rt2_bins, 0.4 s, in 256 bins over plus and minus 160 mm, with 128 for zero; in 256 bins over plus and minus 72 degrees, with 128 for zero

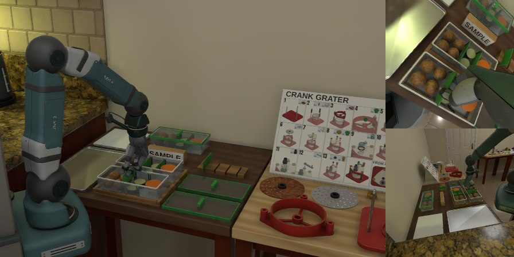R 332 122 70, -51 -31 -80, 68 42 -60, 0, tips 36 52 115, 20 44 119, 5 40 64. Base. Camera -136 -1217 797, 43 82 -38, 89 -46 -1

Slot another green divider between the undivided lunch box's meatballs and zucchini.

0 128 129 120 128 128 129 255 128 128 128 128 128 128 128 128 128 128 128 128
